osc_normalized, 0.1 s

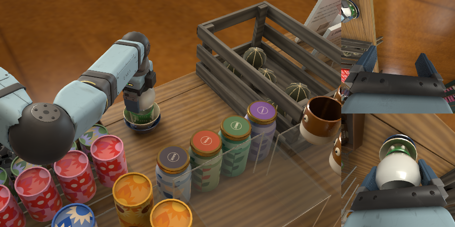R 517 -403 117, 0 0 -100, 79 62 0, 87. L 509 -46 498, 0 0 -100, 0 100 0, 94. Camera 201 -1112 842, 35 60 -72, 85 -52 -2

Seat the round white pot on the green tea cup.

[-0.002, 0.001, -0.029, 0.000, 0.000, 0.000, -0.64, 0.000, 0.000, 0.000, 0.000, 0.000, 0.000, -1.00]
